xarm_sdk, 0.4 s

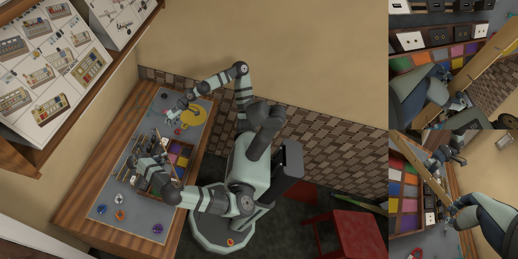R 463 -160 237, 0 0 -100, 78 63 0, 11, tips 13 29 103, 20 53 105, 5 53 104, -8 34 55. L 444 4 171, -76 -65 1, 2 0 100, 22, tips 13 -15 91, 14 -62 92, 5 -38 53, -8 -36 47. Base. Camera 292 559 1224, 4 -59 -81, -97 -21 10
right.set_servo_cartesian([462.9, -159.7, 237.4, 179.8, -0.2, 129.2])
right.set_gripper_position(114)
right.move_thumb(13.0, 29.1, 102.8)
right.move_index(19.6, 52.6, 104.5)
right.move_middle(4.8, 52.5, 104.1)
right.move_ring(-8.2, 33.7, 54.6)
left.set_servo_cartesian([443.9, 4.0, 171.1, 89.5, 0.7, -49.5])
left.set_gripper_position(237)
left.move_thumb(13.0, -15.0, 91.0)
left.move_index(13.6, -62.1, 91.7)
left.move_middle(5.0, -38.1, 53.0)
left.move_ring(-8.4, -36.1, 47.2)
base.move(0.0, 0.0, 0.0)

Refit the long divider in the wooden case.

right.set_servo_cartesian([476.9, -80.1, 237.1, 179.6, -0.5, 127.9])
right.set_gripper_position(189)
right.move_thumb(13.0, 24.4, 104.8)
right.move_index(20.3, 54.9, 105.7)
right.move_middle(4.9, 55.0, 105.5)
right.move_ring(-8.5, 33.8, 54.7)
left.set_servo_cartesian([443.4, 4.1, 171.0, 89.5, 0.7, -49.5])
left.set_gripper_position(78)
left.move_thumb(13.0, -26.9, 87.0)
left.move_index(15.6, -49.2, 86.6)
left.move_middle(5.0, -38.0, 53.4)
left.move_ring(-8.3, -36.1, 47.2)
